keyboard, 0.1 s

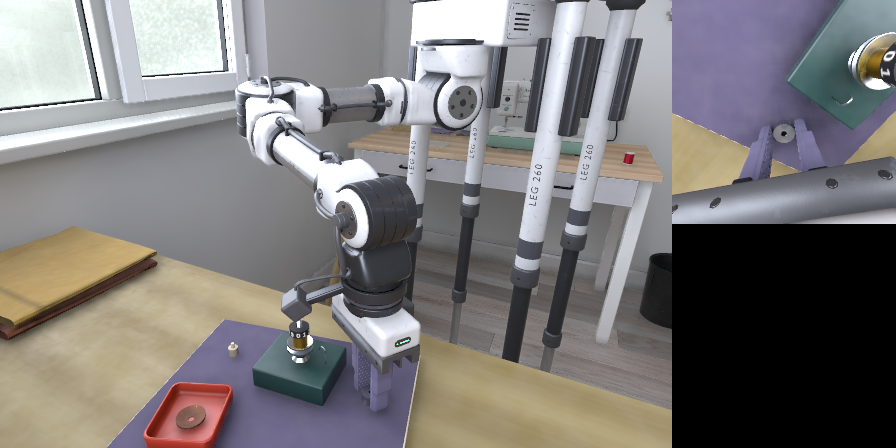R 40 374 396, 1 100 0, -45 0 89, 26. Camera 399, 0 38 92, 100 0 0

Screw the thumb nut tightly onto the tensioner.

> x12
